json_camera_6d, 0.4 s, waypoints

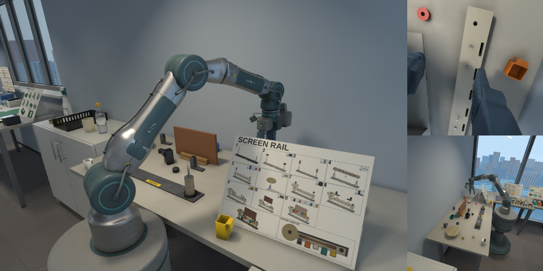R 271 62 1098, 5 94 33, 73 -26 63, 68. Base. Camera 588, -7 -94 -34
{"arm": {"position": [0.271, 0.062, 1.098], "rotation": [-0.683, -0.205, 0.701, 0.728, -0.262, 0.633], "gripper": 0.068}, "base": [0.000, 0.000, 0.000]}

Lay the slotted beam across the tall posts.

{"arm": {"position": [0.381, 0.119, 1.046], "rotation": [-0.741, -0.182, 0.646, 0.668, -0.289, 0.686], "gripper": 0.068}, "base": [0.000, 0.000, 0.000]}
